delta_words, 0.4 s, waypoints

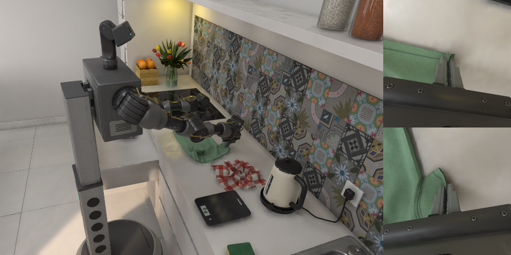R 270 949 1455, -11 94 32, 94 -1 34, 4. L 112 953 1656, 0 100 0, 94 0 34, 4. Base. Camera 1323, 3 50 87, 100 -6 0

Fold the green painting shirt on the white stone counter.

R left 15 up 25 near 8 tipaway 4 cw 2 tipright 10 close 2 L left 5 up 11 near 1 tipaway 2 tipright 5 close 2 B500500500
